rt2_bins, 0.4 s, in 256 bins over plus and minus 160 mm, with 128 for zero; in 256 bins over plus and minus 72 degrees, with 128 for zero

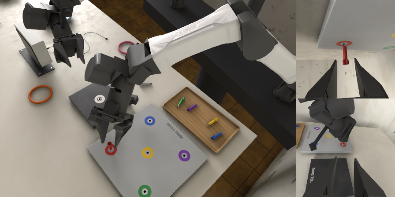R 613 -61 968, 8 93 -36, 99 -5 10, 36. L 625 159 859, 63 50 -59, -62 78 -1, 36. Camera 687 411 1406, -34 -48 -81, -85 53 4

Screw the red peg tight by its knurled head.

0 128 128 128 128 128 128 134 128 128 128 128 128 129 235
